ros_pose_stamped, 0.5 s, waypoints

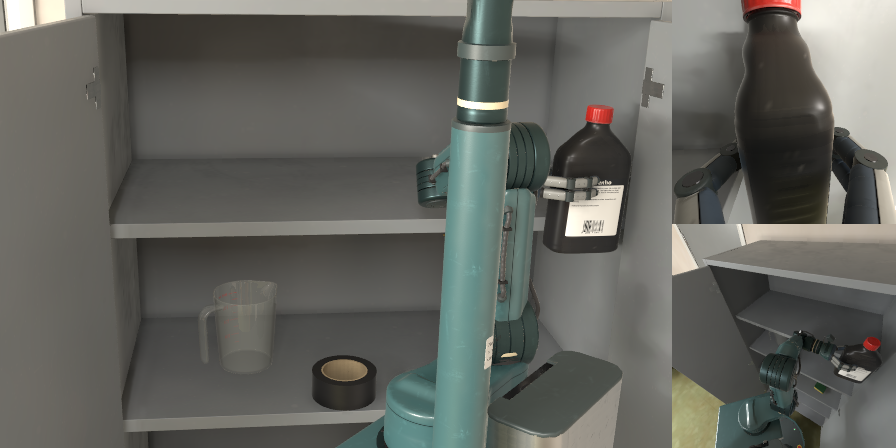R 79 -425 427, -71 -70 0, -70 71 0, 50, tips 0 -35 122, 10 30 123, -10 30 123. Camera -444 832 786, 59 -74 -32, -78 -63 2
pose: {position: {x: 0.0789, y: -0.4252, z: 0.4275}, orientation: {x: 0.269, y: -0.653, z: 0.269, w: 0.655}}
gripper: {position: 0.0505}
thumb: {thumb_x: 0.0000, thumb_y: -0.0350, thumb_z: 0.1220}
index: {index_x: 0.0097, index_y: 0.0299, index_z: 0.1230}
middle: {middle_x: -0.0097, middle_y: 0.0299, middle_z: 0.1227}

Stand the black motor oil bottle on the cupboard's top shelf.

pose: {position: {x: 0.1179, y: -0.4679, z: 0.4905}, orientation: {x: 0.309, y: -0.614, z: 0.355, w: 0.634}}
gripper: {position: 0.0358}
thumb: {thumb_x: 0.0000, thumb_y: -0.0092, thumb_z: 0.1152}
index: {index_x: 0.0097, index_y: 0.0078, index_z: 0.1172}
middle: {middle_x: -0.0097, middle_y: 0.0088, middle_z: 0.1177}
